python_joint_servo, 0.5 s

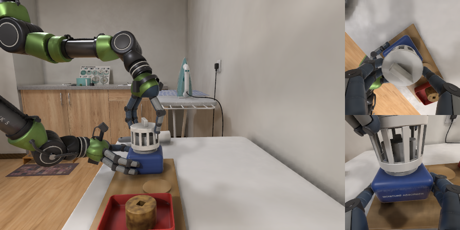R joints -41 5 36 21 38 87, 506 -32 782, 93 -23 -29, -24 -97 0, 105, tips 0 -62 146, 12 61 147, -12 61 147. L joints -27 14 76 20 -57 147, 537 -41 884, -2 2 -100, 59 -81 -3, 76, tips 0 47 145, 12 -46 147, -12 -46 147. Torso joints 760. Base. Camera 428 -627 1028, 31 93 -19, 95 -32 0
right.servo_j([-0.709, 0.087, 0.620, 0.374, 0.665, 1.517])
right.gripper.move(0.105)
right.move_thumb(0.000, -0.062, 0.146)
right.move_index(0.012, 0.061, 0.147)
right.move_middle(-0.012, 0.061, 0.147)
left.servo_j([-0.465, 0.239, 1.335, 0.350, -0.992, 2.560])
left.gripper.move(0.076)
left.move_thumb(0.000, 0.047, 0.145)
left.move_index(0.012, -0.046, 0.147)
left.move_middle(-0.012, -0.046, 0.147)
torso.move(0.760)
base.move(0.000, 0.000, 0.000)

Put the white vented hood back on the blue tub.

right.servo_j([-0.711, 0.093, 0.610, 0.383, 0.669, 1.513])
right.gripper.move(0.085)
right.move_thumb(0.000, -0.035, 0.146)
right.move_index(0.012, 0.041, 0.149)
right.move_middle(-0.012, 0.042, 0.149)
left.servo_j([-0.466, 0.240, 1.315, 0.354, -0.975, 2.553])
left.gripper.move(0.061)
left.move_thumb(0.000, 0.019, 0.141)
left.move_index(0.012, -0.026, 0.145)
left.move_middle(-0.012, -0.026, 0.145)
